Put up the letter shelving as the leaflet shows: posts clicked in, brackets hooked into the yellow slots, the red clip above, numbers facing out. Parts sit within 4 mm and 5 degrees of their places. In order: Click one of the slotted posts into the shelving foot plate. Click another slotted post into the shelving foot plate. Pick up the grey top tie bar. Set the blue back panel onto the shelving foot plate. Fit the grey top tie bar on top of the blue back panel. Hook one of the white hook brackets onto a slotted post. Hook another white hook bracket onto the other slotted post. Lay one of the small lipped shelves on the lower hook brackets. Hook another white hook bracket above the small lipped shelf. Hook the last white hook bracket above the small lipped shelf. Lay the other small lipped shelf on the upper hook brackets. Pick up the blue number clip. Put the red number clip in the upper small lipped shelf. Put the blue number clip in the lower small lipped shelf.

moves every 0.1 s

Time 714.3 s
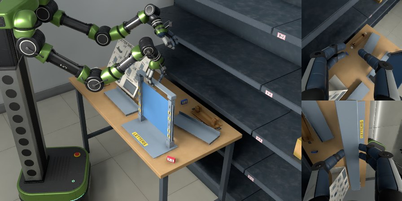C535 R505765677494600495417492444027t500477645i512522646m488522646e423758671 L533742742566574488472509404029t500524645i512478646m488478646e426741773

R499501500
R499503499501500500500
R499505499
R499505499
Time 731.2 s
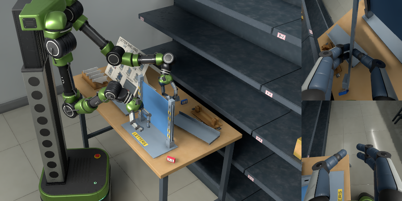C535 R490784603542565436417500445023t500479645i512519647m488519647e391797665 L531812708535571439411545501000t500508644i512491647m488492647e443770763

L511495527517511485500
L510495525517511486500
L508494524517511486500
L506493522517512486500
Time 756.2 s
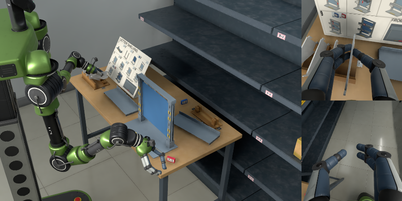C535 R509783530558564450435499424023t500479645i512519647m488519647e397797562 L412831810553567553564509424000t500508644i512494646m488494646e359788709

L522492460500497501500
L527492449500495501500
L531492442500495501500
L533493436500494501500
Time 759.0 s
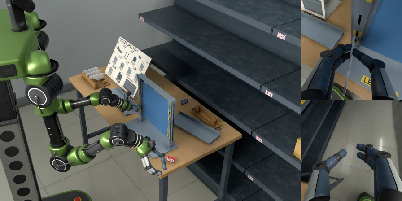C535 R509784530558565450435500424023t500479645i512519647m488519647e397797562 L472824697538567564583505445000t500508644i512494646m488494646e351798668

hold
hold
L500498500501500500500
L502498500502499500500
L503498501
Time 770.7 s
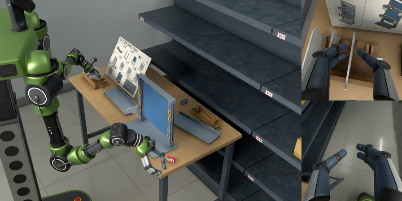C535 R509783530558564450435499424023t500479645i512519647m488519647e397797562 L403841823543578545562510422022t500520646i512481647m488481647e359777727

hold
L500499499
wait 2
Lt500494500i500505500m500505500
hold
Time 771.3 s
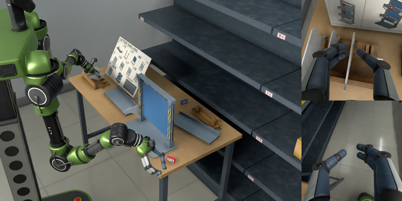C535 R509783530558564450435499424023t500479645i512519647m488519647e397797562 L403841823543578545562510422020t500519646i512482647m488482647e360777727

Lt500494500i500505500m500505500
Lt500494500i500505500m500505500
Lt500494500i500505500m500505500
Lt500494500i500505500m500505500
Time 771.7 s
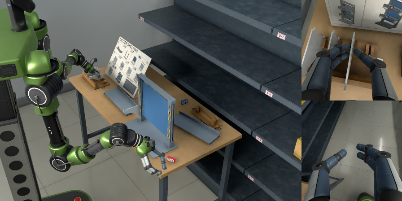C535 R509783530558564450435499424023t500479645i512519647m488519647e397797562 L403841823543578545562510422006t500511646i512488647m488488647e360777727

Lt500494500i500505500m500506500
Li500506500m500506500
Lt500494497i500504498m500504498
Lt500484491i500512494m500512494
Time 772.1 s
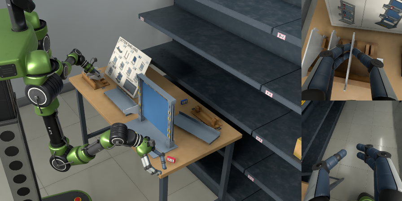C535 R509783530558564450435499424023t500479645i512519647m488519647e397797562 L403841823543578545562510422000t500508647i512491648m488491648e360777727

Lt500474483i500519489m500519489
Lt500473482i500522488m500522488
L499496499i500522488m500522488
L499493499
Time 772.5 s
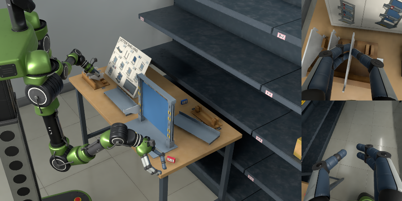C535 R509783530558564450435499424023t500479645i512519647m488519647e397797562 L403841823543578545562510422000t500506644i512492646m488492647e360777727

L500487499
L500481499m500523488
L500476499
L500474499
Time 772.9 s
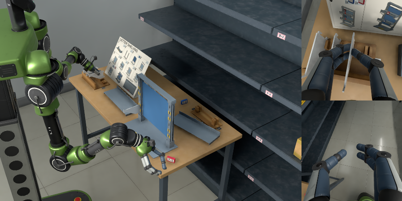C535 R509783530558564450435499424023t500479645i512519647m488519647e397797562 L403836823543578545562511422000t500506644i512492646m488492647e359778726

L500478499
L500485499
hold
hold
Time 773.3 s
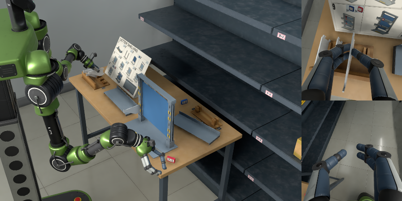C535 R509783530558564450435499424023t500479645i512519647m488519647e397797562 L404831823543578545562510422000t500506644i512492646m488492647e359778726

hold
hold
L504496492
L509495484500499500500
L517492471
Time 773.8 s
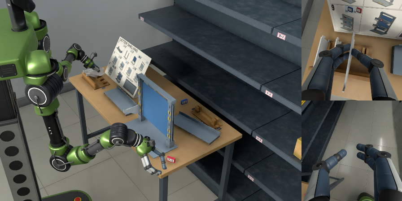C535 R509783530558564450435499424023t500479645i512519647m488519647e397797562 L405830821543578545562510422000t500506644i512492646m488492647e360780724

L522490461500498501500t500475485i500523488
L527487450499498501500
L529485443499497501500
L531483438500497501500
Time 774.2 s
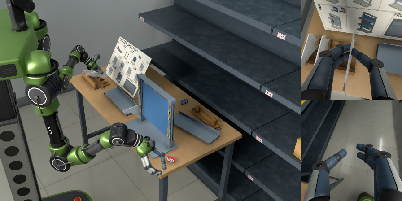C535 R509784530558564450435499424023t500479645i512519647m488519647e397797562 L412827807541579545564511424000t500506645i512492646m488492647e362787711

L531483436500497501500
L531483435500497501500
L531483435500496500500
L531483435501496500500
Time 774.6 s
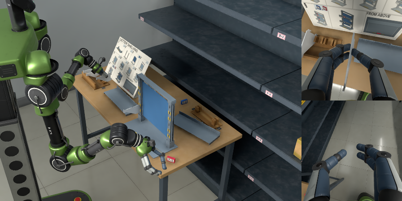C535 R509784530558564450435499424023t500479645i512519647m488519647e397797562 L422822787537580547567512427000t500506645i512492646m488492647e362794694

L531483435501495500500
L531483434501495500500
L531483434500495500500
L530484434500496500500
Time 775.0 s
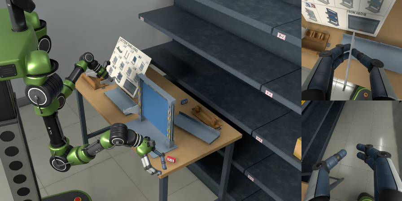C535 R509784530558564450435499424023t500479645i512519647m488519647e397797562 L431817769534579550571513430000t500506645i512492646m488492647e360797679

L529483434500496500500
L527483434500496500500
L527482434499496499500
L526483434499497499500
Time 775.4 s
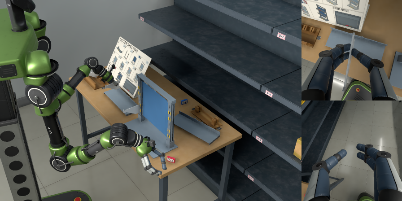C535 R509784530558564450435499424023t500479645i512519647m488519647e397797562 L442812745531580552574514435000t500506645i512492646m488492647e355798670

L526483434499497499500
L527484434
L528484435499498499500
L529487435499499498500
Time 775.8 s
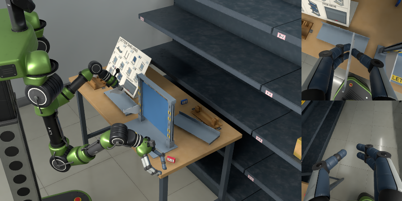C535 R509784530558564450435499424023t500479645i512519647m488519647e397797562 L449807726530580552576513437000t500506645i512492646m488492647e353798668

L531490435499499498500
L534493436500499498500
L536497437500499498500
L538501438i500523487m500524487
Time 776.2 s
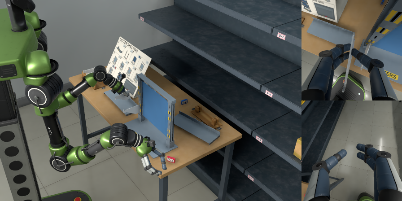C535 R509784530558564450435499424023t500479645i512519647m488519647e397797562 L461804703530579553578512438000t500506645i512492646m488492647e356798669

L540505440500499498500
L541508441
L542511442500499499500
L542514442500499499500
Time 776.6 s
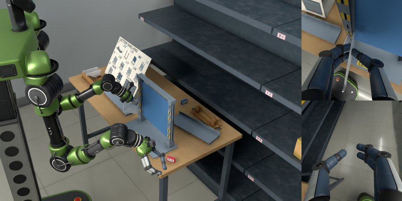C535 R509784530558564450435499424023t500479645i512519647m488519647e397797562 L474807684530579554579511439000t500506645i512492646m488492646e365797668

L542516443500499499500
L541517443500499499500
L541518443499498499500
L540518443499498499500
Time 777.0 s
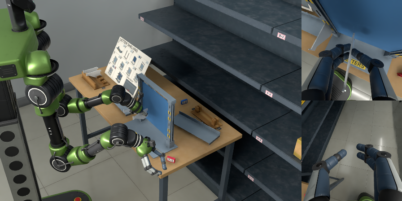C535 R509784530558565450435499424023t500479645i512519647m488519647e397797562 L486811668529578555580511441000t500506645i512492646m488492646e378794663

L539519442499498499500
L537519442499498499500
L535518442
L531516445499499499500
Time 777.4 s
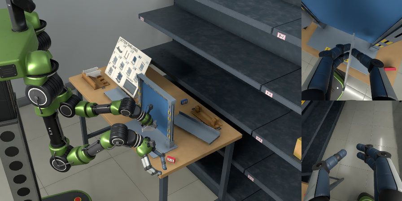C535 R509784530558565450435500424023t500479645i512519647m488519647e397797562 L500819647528578555582511443000t500506645i512492646m488492646e391789655

L527514450499499499500
L526511463t500476485m500524486
L525507478
L522504493499500499500
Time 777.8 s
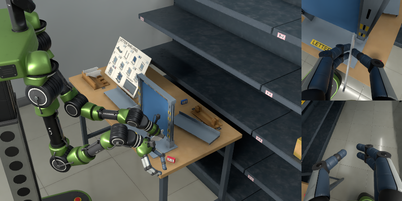C535 R509784530558565450435500424023t500479645i512519647m488519647e397797562 L510823633528578555582510444000t500506645i512492646m488492646e401782647

L517501504
L511500507
hold
hold
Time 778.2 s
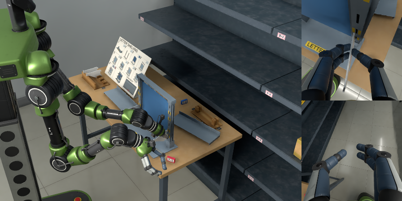C535 R509784530558565450435500424023t500479645i512519647m488519647e397797562 L514824634528579555583509444000t500506645i512492646m488492646e404780647

hold
hold
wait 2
L498499502
hold
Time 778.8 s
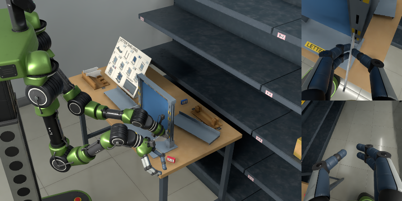C535 R509784530558565450435500424023t500479645i512519647m488519647e397797562 L514824634528579555582509444000t500506645i512492646m488492646e404780647

hold
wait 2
L500498501
L501498502
L502498503
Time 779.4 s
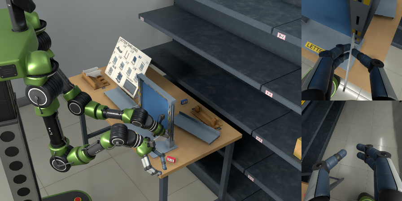C535 R509784530558565450435500424023t500479645i512519647m488519647e397797562 L515823634528579555582509444000t500506645i512492646m488492646e404780647

L502499503
L502499503
L502499502
hold
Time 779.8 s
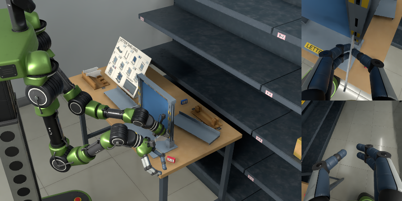C535 R509784530558565450435500424023t500479645i512519647m488519647e397797562 L516824635528579555582509444000t500506645i512492646m488492646e405779647

L500498502500500499500
L500499502
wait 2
Lt500476486
L499499500
L500499499
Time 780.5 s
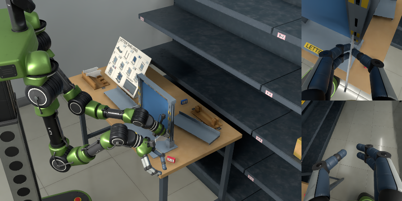C535 R509784530558565450435500424023t500479645i512519647m488519647e397797562 L516824635529579555583509444000t500506645i512492646m488492646e405779647

L501499499
L501499498
L501498498
L500499499500503500500
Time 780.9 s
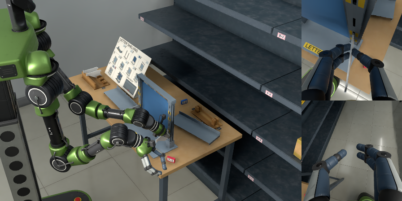C535 R509784530558565450435500424023t500479645i512519647m488519647e397797562 L516823634529578555583509444000t500506645i512492646m488493646e406779647

L498499500500507500500
L496499504500513500500
L493499508501518500500
L493499510502521501500
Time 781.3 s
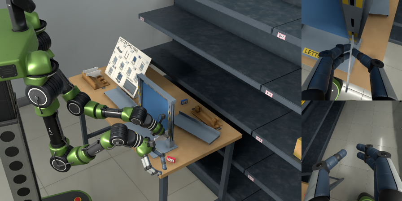C535 R509784530558565450435500424023t500479645i512519647m488519647e397797562 L516823635535578552576509435000t500506645i512492646m488493646e403782649

L493499511502520501500
L496499508501514501500
hold
hold
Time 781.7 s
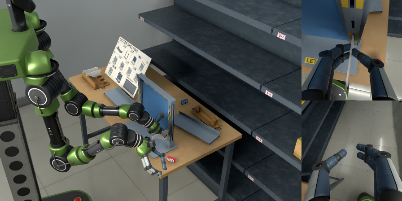C535 R509784530558565450435500424023t500479645i512519647m488519647e397797562 L515823637543578546563511423000t500506645i512492646m488493646e398785653

hold
hold
L498499501
L498500501
L498501502500500501500
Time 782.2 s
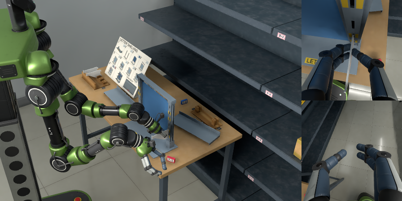C535 R509784530558565450435500424023t500479645i512519647m488519647e397797562 L515824637543578546563511423000t500506645i512492646m488493646e398785653

L499502502
L500502502500500502500
L501501502
L503501503
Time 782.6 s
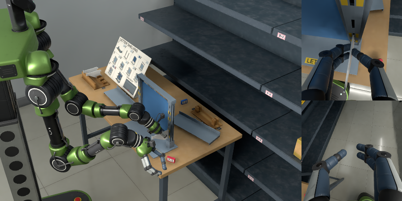C535 R509784530558565450435500424023t500479645i512519647m488519647e397797562 L515824638541579546562512423000t500506645i512492646m488493646e399785653

L503501504
L502502503
L500504502500500499500
L499506501
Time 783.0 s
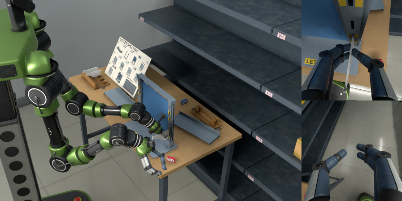C535 R509784529558565450435500424023t500479645i512519647m488519647e397797562 L515825638541579546562512423000t500506645i512492646m488493646e400784653

L497506500501500498500
L495502499
L494499498
hold
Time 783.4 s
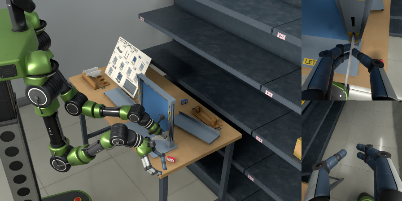C535 R509784530558565450435500424023t500479645i512519647m488519647e397797562 L515826638543578546562512423000t500506645i512492646m488492646e398785653

hold
hold
L497499500t500482491i500518491m500518491
R498499499 L498498500t500494497i500506497m500506497
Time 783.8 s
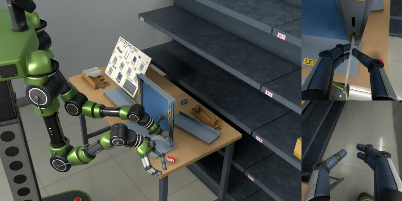C535 R509784530558565450435500424023t500479645i512519647m488519647e397797562 L515826638543578546562512423000t500507645i512492646m488492646e398785653

R497500494501502501500 L495494498t500501500i500499500m500499500
R496502488503504503500 L490488495t500502500i500498500m500498500
R493503479505507506500 L484478491t500502500i500497500m500497500
R491505471507510508500 L479471493t500503500i500496500m500496500
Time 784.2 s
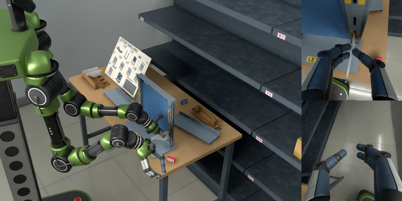C535 R508785525553568450431500427023t500479645i512519647m488519647e399797562 L512822636543578546562512423003t500510645i512489646m488489646e397786653

R489507463508512510500 L474471508500498501500t500512500i500489500m500489500
R488508457509515511500 L469475527500497501500i500491500m500491500
R487508454510516512500 L465482545500495501500
R486508452511517512500 L463486554500495501500
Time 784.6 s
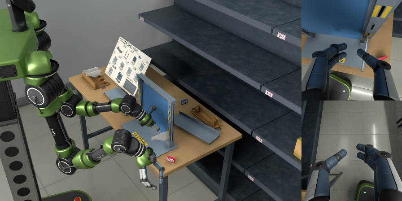C535 R504788512536579451421498439023t500479645i512519647m488519647e406796557 L503814644541578547565512425023t500521646i512480646m488480646e390790656

R485508451511517513500 L462489558500494501500
R485509451511517513500 L462491559500494501500
R485509451511516513500 L462492559500494502500
R485509451511516513500 L462493560500494502500
